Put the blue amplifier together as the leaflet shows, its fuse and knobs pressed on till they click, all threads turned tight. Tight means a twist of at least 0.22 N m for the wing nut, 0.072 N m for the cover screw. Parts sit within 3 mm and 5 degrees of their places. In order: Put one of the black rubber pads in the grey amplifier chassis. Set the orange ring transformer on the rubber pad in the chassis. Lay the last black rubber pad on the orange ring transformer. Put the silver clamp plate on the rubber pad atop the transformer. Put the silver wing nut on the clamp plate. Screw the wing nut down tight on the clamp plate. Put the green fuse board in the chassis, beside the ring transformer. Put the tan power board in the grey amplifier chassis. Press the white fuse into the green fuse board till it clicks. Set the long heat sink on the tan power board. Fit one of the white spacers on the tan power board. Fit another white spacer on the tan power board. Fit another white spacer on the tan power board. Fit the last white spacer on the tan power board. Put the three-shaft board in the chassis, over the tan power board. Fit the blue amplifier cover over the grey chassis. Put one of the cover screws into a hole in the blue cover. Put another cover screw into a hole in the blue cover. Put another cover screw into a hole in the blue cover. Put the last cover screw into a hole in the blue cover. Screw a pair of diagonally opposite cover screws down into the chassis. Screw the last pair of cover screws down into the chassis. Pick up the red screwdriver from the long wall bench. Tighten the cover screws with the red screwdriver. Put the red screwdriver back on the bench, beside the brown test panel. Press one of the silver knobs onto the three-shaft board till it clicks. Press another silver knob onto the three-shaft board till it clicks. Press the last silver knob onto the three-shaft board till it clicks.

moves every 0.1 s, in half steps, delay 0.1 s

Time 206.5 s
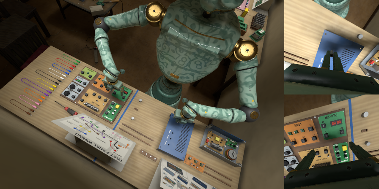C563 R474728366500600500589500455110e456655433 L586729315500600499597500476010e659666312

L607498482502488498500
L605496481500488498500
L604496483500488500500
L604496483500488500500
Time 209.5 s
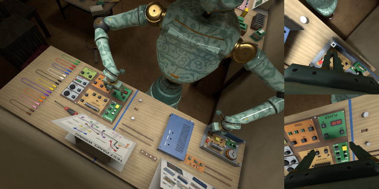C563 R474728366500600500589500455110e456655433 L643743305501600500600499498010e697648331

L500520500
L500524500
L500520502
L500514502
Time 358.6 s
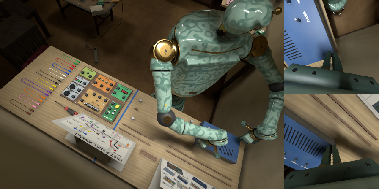C563 R614738284500600500402500481008e546674305 L684738293500600501595500532008e715668356

R498498500500610500500 L500498500500610500500
R498498500500610500500 L500498500498610500500
R498498500500610500500 L500498500498610500500
R498498500502610500500 L500498500500608500500
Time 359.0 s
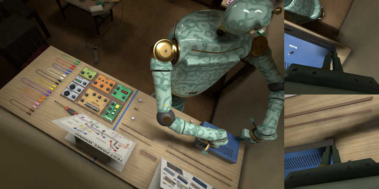C563 R614738284500600500419501559008e546675305 L684738293500600500588500452008e715668356

R498498500502610500500 L502498500500610500500
R498498500502608502500 L502498500498610500500
R498498500500608502500 L502498500498610500500
R498498500500610500500 L502498500500610500500
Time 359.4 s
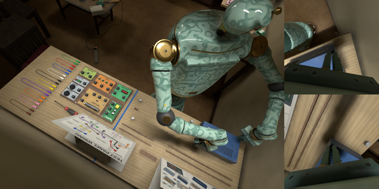C563 R614738283500600500487500599008e547675306 L684738293500600501525501403008e715668356

R498498500500610500500 L500498500500610500500
R498498500502610500500e501510506 L500498500498610500500
R498498500502610500500 L500498500498610500500
R498498500500610500500 L500498500498610500500
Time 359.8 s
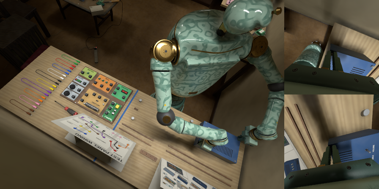C563 R614738283500600500564500577008e547677307 L684738293500600501447501415008e715668356

R498498500500610500500 L500498500498610500500
R498498500500610500500 L500498500500610500500
R498498500500610500500 L500498500500610500500
R498498500500602500500 L500498500500602500500
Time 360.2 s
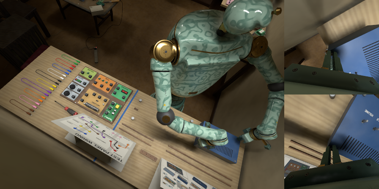C563 R614738283500600500600500506008e547678307 L684738293500600501402500481008e715668356

R498498500500564500500 L500498500498564500500
R498498500500524500500 L500498500498524500500
hold
hold
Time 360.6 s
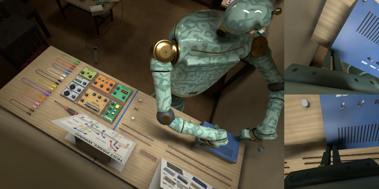C563 R614738283500600500594500467008e547678308 L684738293500600500402500521008e715669357

R498498500500488500510 L500498500500488500510
R498498500500472500508 L500498500500472500508
R498498502500438500500 L500498500500438500500
R500498502500406500500 L500500500500408500500
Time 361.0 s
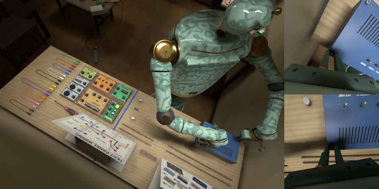C563 R614738283500600500598500481016e547678307 L684738293500600500400500506016e715668356

R502500502500392500500 L500500500500392500500
R500500500498390500500 L498500502500390500500
R500500500498390500500 L498498502500390500500
R500498502500390500500 L500498502502390500500
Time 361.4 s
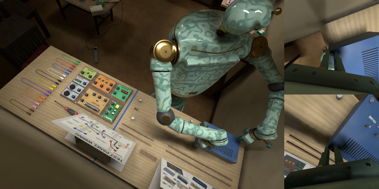C563 R614738283500600500582500557016e546677307 L684738293500600500426500433016e715668357

R500498502500390500500 L500500500502390500500
R500498500498390500500 L500500500500390500500
R500500500498390500500 L500498500500392500500
R500500500500390500500 L500500502500390500500
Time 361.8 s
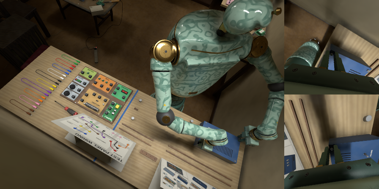C563 R614738283500600500514500599016e546676306 L684738293500600500499500400016e715668356

R500498502500392500500 L500500500500390500500
R500498502498392500500 L500498500502390500500
R500500500498390500500 L500498502502390500500
R500500500500390500500 L498498502500390500500
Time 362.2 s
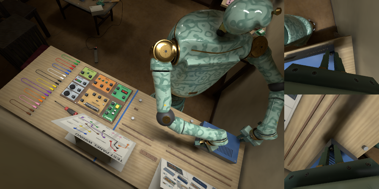C563 R614738283500600500438500579016e546676305 L685738293500600501572500431016e715668356

R500498502500390500500 L498500500500390500500
R500498502498390500500 L500500500500390500500
R500498500498390500500 L500498500500390500500
R500500500498390500500 L500498502502390500500
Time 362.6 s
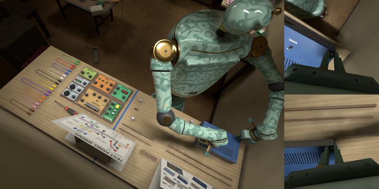C563 R614738284500600500400500508016e546675305 L684738293500600500600500506016e715668356

R500500500500390500500 L500498500502390500500
R500500500500390500500 L500500500500390500500
R500498500498390500500 L500500502500392500500
R500498502498398500500 L500498502500398500500
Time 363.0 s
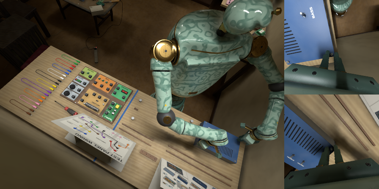C563 R614738283500600500426500433016e546674305 L684738293500600501564499577016e715668356

R500498502500436500500 L500498500500436500500
R500500500500476500500 L498500500500476500500
R500500500
L500498502
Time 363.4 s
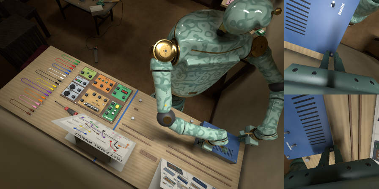C563 R614738283500600499458499409016e546674304 L684738292500600501530499595016e715668356

hold
hold
R500498500500512500484 L500500500500512500484
R500498500500528500500 L500500500500528500500
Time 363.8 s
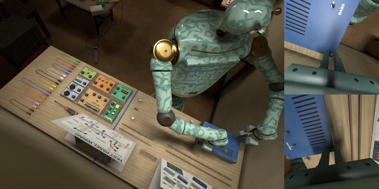C563 R614738283500600500457499410016e546674304 L684738293500600501531499595015e715667356

R500500502500560500500 L500500500500560500500
R498500500500592500500 L500500500500592500500
R498500500502608500500 L500500500500608500500
R498500500500610500500 L500500500498610500500
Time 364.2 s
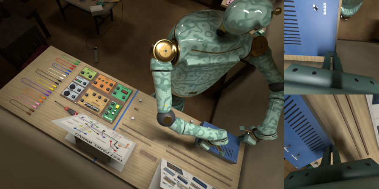C563 R614738283500600500418500443008e547674305 L684738293500600501574499567008e715668356

R500500500500610500500 L500500500498610500500
R500500500500610500500 L500500502500610500500
R498500500500610500500 L500500502500610500500
R498500500500610500500 L500500502500610500500
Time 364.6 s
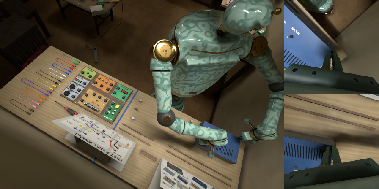C563 R614738283500600500402500522008e546675305 L684738293500600500600500491008e715668356

R498498500500610500500 L500500500500610500500
R498498500502610500500 L500500500500610500500
R498498500502608500500 L502500500500608500500
R500498500500610500500 L502498500498610500500
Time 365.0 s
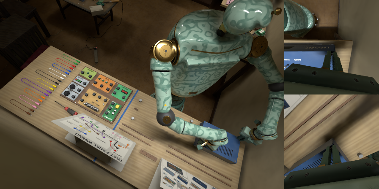C563 R614738283500600500449500586008e546676305 L684738293500600501562501421008e715668356

R498498500500610502500 L502498500498610500500
R498498500502610500500 L502498500498610498500
R498498500502610500500 L502498500498610498500
R498498500500610500500 L502498500498610500500
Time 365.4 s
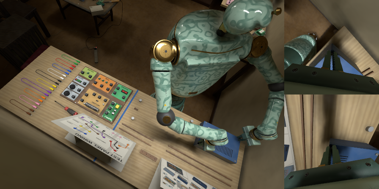C563 R614738283500600500528500596008e547676306 L684738293500600501484501401008e715668356

R498498500500610500500 L502498500498610500500
R498498500500610500500 L502498500498608500500
R498498500502610500500 L502498498498610500500
R498498500502610500500 L502498498498610500500
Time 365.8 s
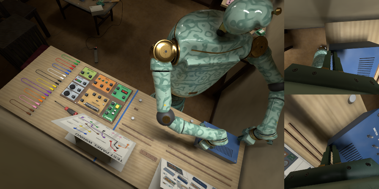C563 R614738283500600500589500545008e547677306 L684738293500600501417500444008e715668356

R498498500500610500500 L500498498498610500500
R498498500500602500500 L500498498498602500500
R498498500500564500500e503508507 L500498498498564500500
R498498500500524500500 L500498498498524500500
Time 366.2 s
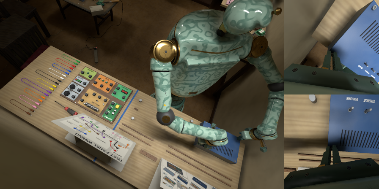C563 R614738283500600500596500471008e547678307 L684738293500600501401500516008e715668356

hold
hold
R498498500500488500510 L500498498500488500510
R498498500500472500508 L500498498500470498508
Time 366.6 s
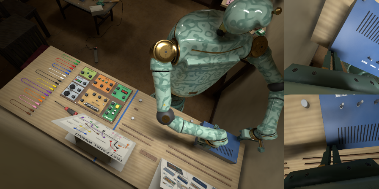C563 R614738283500600500595500468008e547678308 L684738293500600501402500520008e715668356

R498498500500438502500 L500498500500438498500
R500498502500406500500 L498500502500408500500
R502500502500392500500 L500500502500392500500
R500500502498390500500 L500500500500390500500
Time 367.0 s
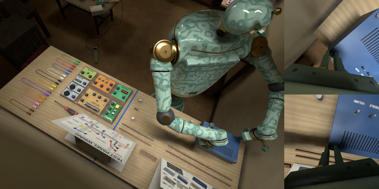C563 R614738283500600500598500519016e547677307 L684738293500600501405500468016e715668356

R500500500498390500500 L500498500500390500500
R500498500500390500500 L500498502500390500500
R500498502500390500500 L500498500500390500500
R500498502500390500500 L500500500500390500500
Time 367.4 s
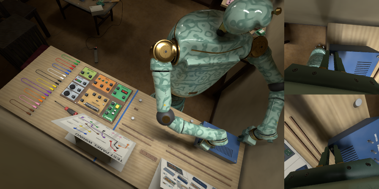C563 R614738283500600500553500585016e547677306 L684738293500600500458500409016e715668357

R500500500498390500500 L498500500502390498500
R500500500498390500500 L500498502502390500500
R500500500500390500500 L500498500500390500500e497506504
R500498502500390500500 L500498500500390500500
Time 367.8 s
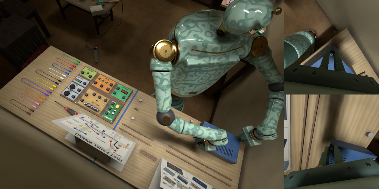C563 R614738283500600500474500597016e547676306 L685738293500600500538500408016e715668357

R500498502498390500500 L498500502500390500500
R498500500498392500500 L500500502500390500500
R500500500500390500500 L500500502502390500500
R500498500500390500500 L500500500502390500500
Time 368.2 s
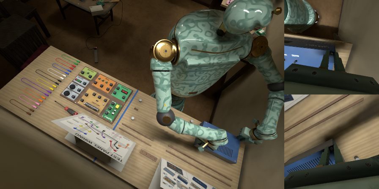C563 R614738283500600500412500547016e546675305 L684738293500600500594500465016e715669357

R500498500498390500500 L500498500500390500500
R500498500498390500500 L500498502500390500500
R500498502500390500500 L500500502500390500500
R500500502500390500500 L500500500500390500500
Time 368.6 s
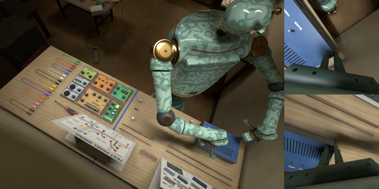C563 R614738283500600500405500468016e546674305 L684738293500600500590500544016e715668357

R500500500498390500500 L500498500500390500500
R500500500498398500500 L498498502500398500500
R500498502500436500500 L500498502500436500500
R500498502500476500500 L500500500500476500500
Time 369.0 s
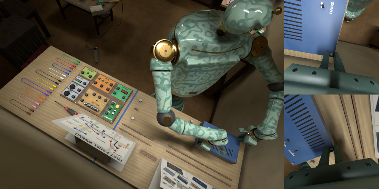C563 R614738283500600499454499411016e546674304 L684738293500600500535500594016e715668357

hold
R500500500
R500500500500504500484 L500498502500502500484
R500500500500512500500 L500498502500512500500
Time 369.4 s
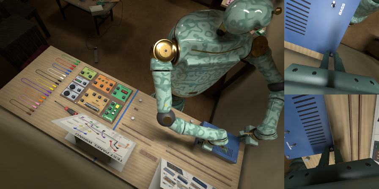C563 R614738283500600499458499409016e546674304 L684738293500600500530499595011e715668356

R500500502500526500500 L500498500500528500500
R498498500500560500500 L500498500500560500500
R498498500502592500500 L500498500500592500500
R500498500500608500500 L500498500500608500500
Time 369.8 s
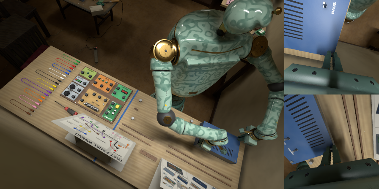C563 R614738283500600500431500428008e547674305 L684738293500600501559499581008e715668356

R500498500500610500500 L500498500500610500500
R500498500500610500500 L500498500500610500500
R498498500500610500500 L500498500500610500500
R498498500500610500500 L500498500498610500500
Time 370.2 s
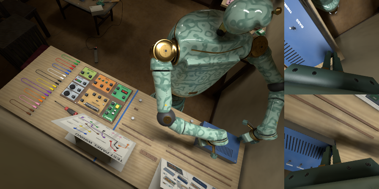C563 R614738283500600500400500501008e547675305 L684738293500600501599500512008e714668356

R498498500500610500500 L500498500498610500500
R500498500500610500500 L500498500500610500500
R500498500500610500500 L502498500500610500500
R498498500502610500500 L502498500500610500500
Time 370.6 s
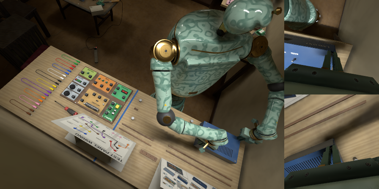C563 R614738283500600500433500574008e547675305 L684738293500600501576501435008e714668356

R498498500502610500500 L502498500498610500500
R498498500500610500500 L502498500498610500500
R498498500500610500500 L502498500498610500500
R498498500500610500500 L502498500500608498500
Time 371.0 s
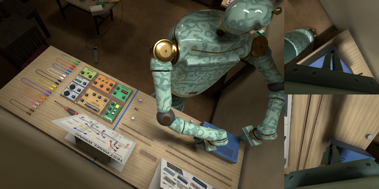C563 R614738283500600500508500600008e546676306 L684738293500600501505501400008e715669357

R498498500502610500500 L502498500500610500500
R498498500502610500500 L502498500498610500500
R500498500500610500500 L502498500498610500500
R500498500500610500500 L502498500498610500500
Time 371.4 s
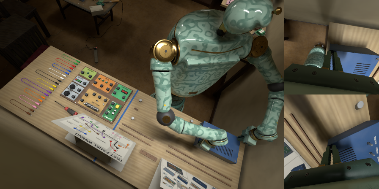C563 R614738283500600500579500562008e547677306 L684738293500600501430500428008e715669357

R498498500500610500500 L500498500498610500500
R498498500502610500500 L500498500498610500500
R498498500502602500500 L500498500500602500500
R498498500500564500500 L500498500500564500500
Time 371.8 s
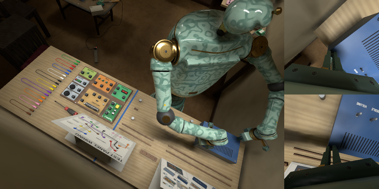C563 R614738283500600500599500486008e547677307 L684738293500600501400500501008e714669357

R498498500498524500500 L500498500500524500500
hold
hold
R498498500500488500510 L500498500500488500510
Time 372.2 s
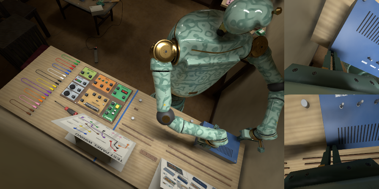C563 R614738283500600500594500467008e547678307 L684738293500600501402500520008e714669357

R498498500500472500508 L500498500500472500508
R500498502500438500500 L500498500500440500500
R502500502500406500500 L500500500500408500500
R502500502500392500500 L500500500500392498500
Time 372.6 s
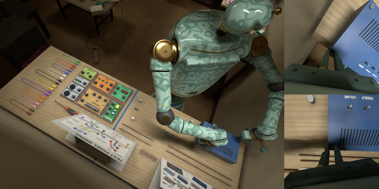C563 R614738283500600500600500499016e547677307 L684738293500600501401500488016e715668357

R500500502500390500500 L500500502500390498500
R498498500498390500500 L498498502500390500500
R498498500498390500500 L500498502500390500500
R500498502498390500500 L500500500500390500500
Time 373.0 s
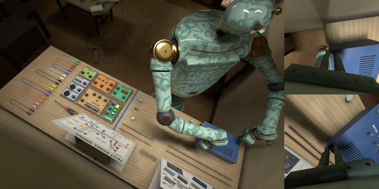C563 R614738283500600500569500572016e546676306 L684738293500600500441500419016e715668357

R502500502500390500500 L500500500500390500500
R500500500500390502500 L498500502502390500500
R500500500500390500500 L500498502502390500500
R500498502500390500500 L500498500500390500500
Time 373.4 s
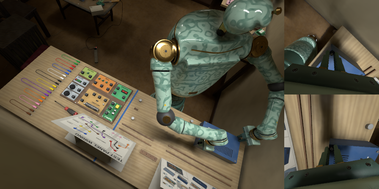C563 R614738283500600500494500600016e547675306 L684738293500600501519501402016e715668356

R500498502498390500500 L500498500500390500500
R500498500498390500500 L500500500500390500500
R498500500498392500500 L500500500500390500500
R500500500500390500500 L498500502500390500500
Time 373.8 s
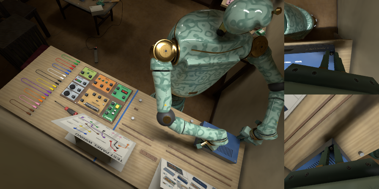C563 R614738283500600500423500564016e546675305 L685738293500600500585500447016e715668356

R500498500500390500500 L498498502502392500500
R500498500498390500500 L500498502502390500500
R500500500498390500500 L500498500500390500500
R500500502500390500500 L500498500500390500500
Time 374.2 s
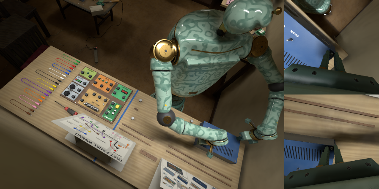C563 R614738283500600500401500487016e546674305 L684738293500600501597500526016e715668356

R500498502500390500500 L500498500500390500500
R500498500500390500500 L500500500500390500500
R500500500500398500500 L500500500500398500500
R500500502500436500500 L500498502500436500500
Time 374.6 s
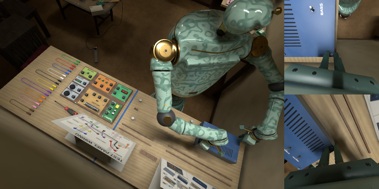C563 R614738283499600500441500419016e547674304 L684738293500600500548499588016e715668356

R500498502500476500500 L500498502500476500500
hold
R500500500
hold
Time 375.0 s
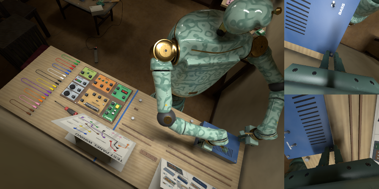C563 R614738283499600500458500409016e547674304 L684738293500600501530499595016e715668356

R500500500500504500484 L498500500500504500484
R500498502500512500500 L498500500500512500500
R500498502500526500500 L500498500500526500500
R498498502500560498500 L500498500500560500500
R498498502500592498500 L500498500500592500500
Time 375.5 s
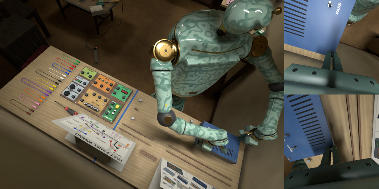C563 R614738283500600500445500417008e546674304 L684738293500600501544499590008e715668356

R498498502500608500500 L500498500498608500500
R500498502502610502500 L500498500498610500500
R500498502502610500500 L500498502500610500500
R500498502500610500500 L500498502500610500500
